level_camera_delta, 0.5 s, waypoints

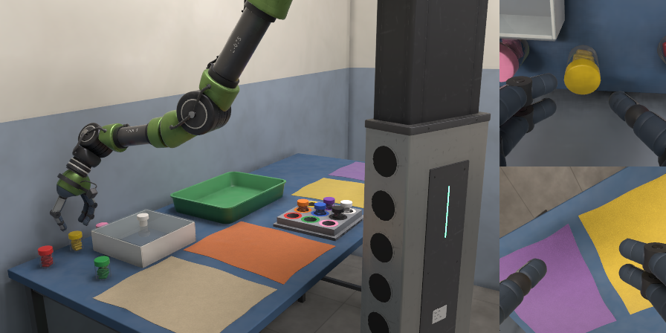R 539 326 1669, -1 100 0, -85 -1 -52, 60, tips 0 -39 145, 12 38 146, -12 38 146. L -496 471 1245, -16 98 12, -62 -1 -78, 43, tips 0 31 146, 12 -29 146, -12 -29 146. Base. Camera 555, -1 26 97, 100 3 0

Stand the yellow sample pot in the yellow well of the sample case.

R500500500500500500501t500500499i500500500m500500500 L501532500501500500504t500502500i500498500m500498500 B500500500
